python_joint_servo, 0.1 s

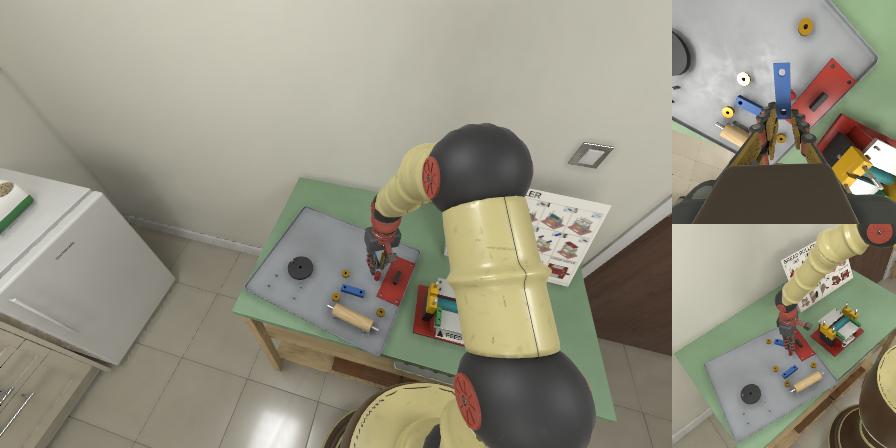R joints -3 16 37 96 -1 31 -7, 543 25 124, -1 -1 -100, 17 -98 0, 21. Torso joints 349. Base. Camera 54 187 974, 61 -4 -79, -6 -100 0
arm.servo_j([-0.050, 0.276, 0.648, 1.681, -0.011, 0.544, -0.114])
arm.gripper.move(0.021)
torso.move(0.349)
base.move(0.000, 0.000, 0.000)

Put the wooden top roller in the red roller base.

arm.servo_j([-0.083, 0.395, 0.638, 1.566, 0.000, 0.532, -0.159])
arm.gripper.move(0.011)
